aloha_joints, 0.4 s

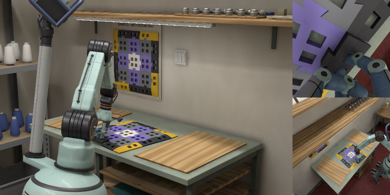R joints -35 30 100 4 50 -142, 337 304 29, -21 5 -98, -97 9 21, 23, tips 0 29 103, 14 6 147, -13 6 147. Torso joints 195. Base. Camera -1079 -1336 749, 71 66 -23, 68 -73 0
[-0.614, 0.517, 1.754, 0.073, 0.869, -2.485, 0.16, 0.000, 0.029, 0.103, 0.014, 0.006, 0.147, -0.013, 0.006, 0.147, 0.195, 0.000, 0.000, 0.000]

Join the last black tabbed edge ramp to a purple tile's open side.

[-0.612, 0.536, 1.756, 0.074, 0.847, -2.488, 0.06, 0.000, 0.028, 0.102, 0.001, 0.005, 0.141, 0.000, 0.005, 0.142, 0.195, 0.000, 0.000, 0.000]
